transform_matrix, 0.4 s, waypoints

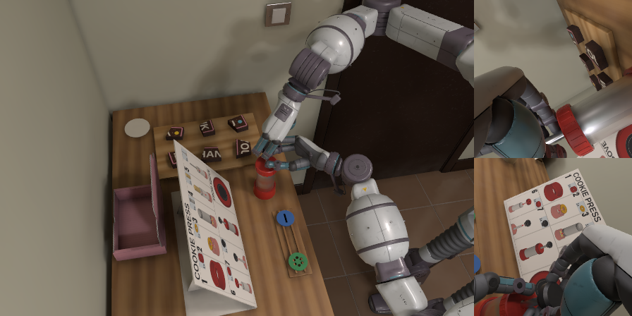R 622 -305 1090, 19 -17 -97, 70 72 1, 32, tips 21 32 153, 31 85 154, 6 82 154. L 617 -305 1034, 100 0 -5, 0 100 1, 17, tips 22 -37 154, 30 -74 155, 6 -75 155. Base. Camera 845 412 2022, -11 -59 -80, -98 18 0
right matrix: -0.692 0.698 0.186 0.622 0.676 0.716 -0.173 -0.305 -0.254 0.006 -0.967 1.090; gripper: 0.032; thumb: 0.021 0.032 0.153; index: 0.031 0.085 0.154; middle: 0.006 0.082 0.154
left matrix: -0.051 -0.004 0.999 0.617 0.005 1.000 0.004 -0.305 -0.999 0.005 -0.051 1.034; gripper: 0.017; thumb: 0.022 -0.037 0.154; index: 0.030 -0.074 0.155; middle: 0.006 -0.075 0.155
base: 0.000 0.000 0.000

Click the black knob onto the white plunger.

right gripper: 0.018; thumb: 0.027 0.077 0.134; index: 0.029 0.053 0.142; middle: 0.007 0.067 0.148
left matrix: -0.056 -0.001 0.998 0.617 0.006 1.000 0.002 -0.305 -0.998 0.006 -0.056 1.033; gripper: 0.000; thumb: 0.024 -0.060 0.147; index: 0.030 -0.059 0.149; middle: 0.006 -0.066 0.151
base: 0.001 0.000 0.000
